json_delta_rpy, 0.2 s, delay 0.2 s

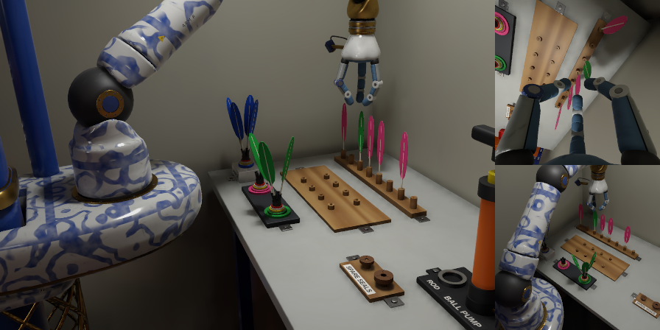R 647 66 200, -3 1 -100, 98 -18 -3, 25, tips 0 -20 147, 17 10 147, -17 10 147. Base. Camera -19 -911 475, 34 88 -35, 92 -38 -6

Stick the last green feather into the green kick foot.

{"arm": {"position": {"x": 0.9, "y": 1.0, "z": -26.7}, "rotation": {"roll": -0.1, "pitch": -0.1, "yaw": 0.0}}}
